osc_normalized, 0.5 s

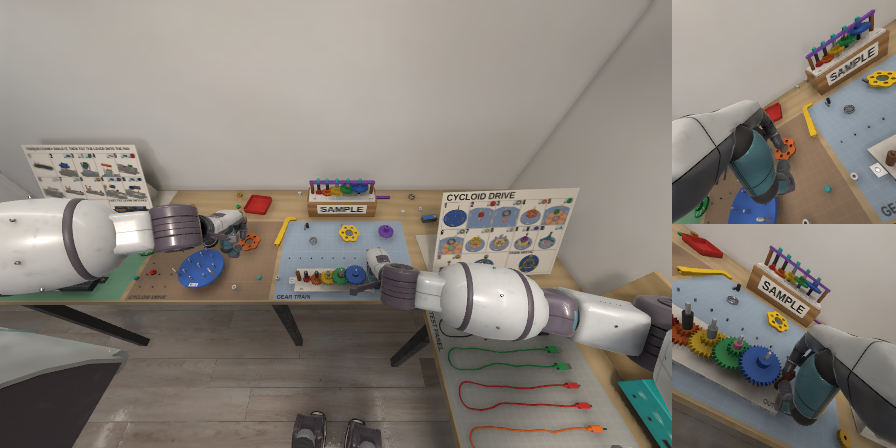R 485 -52 32, 7 2 -100, 99 15 7, 1, tips 24 42 133, 27 71 136, 9 56 79. L 467 356 151, 1 0 -100, -99 -16 -1, 10, tips 24 -37 133, 26 -80 135, 9 -54 93. Base. Head 9 50. Camera 123 12 710, 64 10 -76, 15 -99 0

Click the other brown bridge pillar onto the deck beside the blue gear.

[0.005, 0.003, 0.013, 0.000, 0.000, 0.000, 0.90, -0.001, -0.047, 0.001, -0.007, 0.049, 0.003, 0.000, 0.000, 0.000, 0.176, -0.513, -0.017, 0.016, -0.049, -0.013, 0.83, 0.000, 0.000, 0.000, 0.000, 0.000, 0.000, 0.000, 0.000, 0.000, 0.000, 0.000, 0.000, 0.000, 0.000]
